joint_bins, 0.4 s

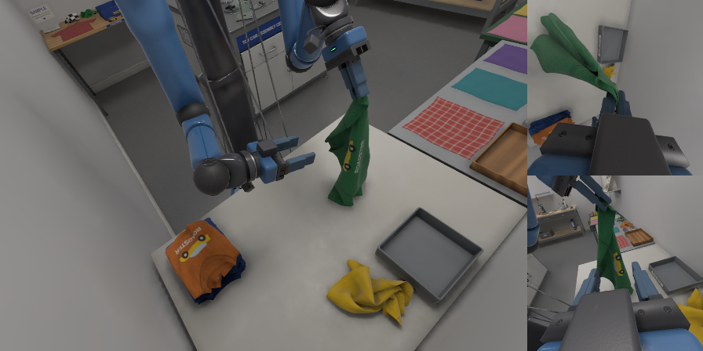R joints 17 2 105 78 -101 -75, 468 -110 343, 17 95 -26, 99 -17 1, 59. L joints -27 10 137 -11 -107 105, 492 53 425, 63 -11 -77, 77 -4 64, 7. Torso joints 839. Base. Camera 790 -385 796, -56 28 -78, 61 78 -16

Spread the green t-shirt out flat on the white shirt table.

128 128 128 128 128 128 160 128 128 128 128 128 128 21 128 128 128 128
